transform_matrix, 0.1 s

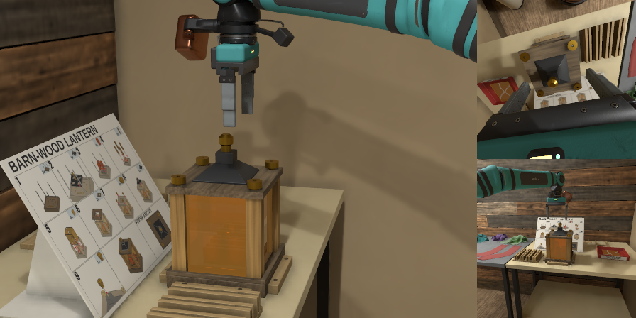R 642 -212 307, 1 0 -100, -16 99 0, 110. Camera 160 847 518, 40 -88 -24, -91 -41 -2
matrix: -0.986 -0.164 0.007 0.642 -0.164 0.986 0.001 -0.212 -0.007 0.000 -1.000 0.307; gripper: 0.110

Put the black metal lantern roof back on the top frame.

matrix: -0.986 -0.164 0.004 0.593 -0.164 0.986 0.002 -0.194 -0.004 0.001 -1.000 0.329
